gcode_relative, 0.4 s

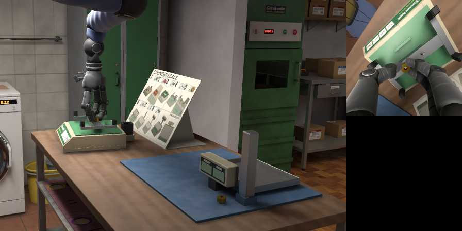R 692 130 117, -1 0 -100, 82 57 -1, 11, tips 0 -17 175, 15 12 176, -15 20 178. Base. Camera 44 -1461 493, 53 82 -21, 85 -53 3

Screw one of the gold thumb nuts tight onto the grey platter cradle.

G91 G1 X-0.1 Y1.6 Z-0.3 A-0.2 B0.0 C-30.5 S0.0
